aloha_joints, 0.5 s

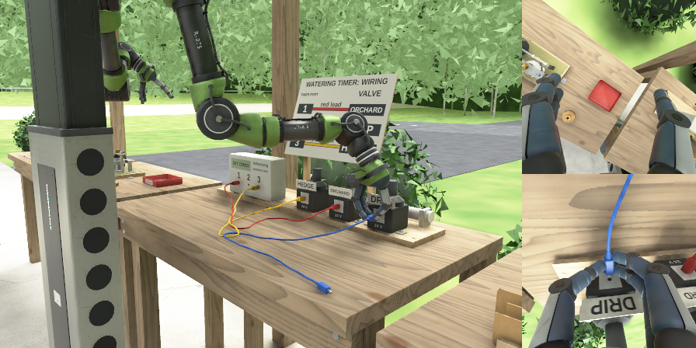R joints 33 5 86 -26 -66 -114, 465 -497 73, 17 9 -98, 0 100 9, 8, tips 0 -12 144, 12 13 146, -12 13 146. L joints 58 36 87 61 -114 80, 511 656 386, 46 9 -88, 43 -90 12, 126, tips 0 75 145, 12 -74 147, -12 -74 147. Torso joints 809. Base. Camera -496 -1077 373, 68 71 -17, 72 -69 -1
[1.014, 0.635, 1.510, 1.058, -1.988, 1.396, 1.00, 0.000, 0.075, 0.145, 0.012, -0.074, 0.147, -0.012, -0.074, 0.147, 0.581, 0.089, 1.499, -0.458, -1.151, -1.986, 0.06, 0.000, -0.012, 0.144, 0.012, 0.013, 0.146, -0.012, 0.013, 0.146, 0.809, 0.000, 0.000, 0.000]

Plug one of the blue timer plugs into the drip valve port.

[1.013, 0.636, 1.508, 1.057, -1.987, 1.395, 1.00, 0.000, 0.075, 0.145, 0.012, -0.074, 0.147, -0.012, -0.074, 0.147, 0.558, 0.138, 1.437, -0.470, -1.152, -1.958, 0.00, 0.000, 0.004, 0.137, 0.012, -0.003, 0.140, -0.012, -0.001, 0.139, 0.809, 0.000, 0.000, -0.001]
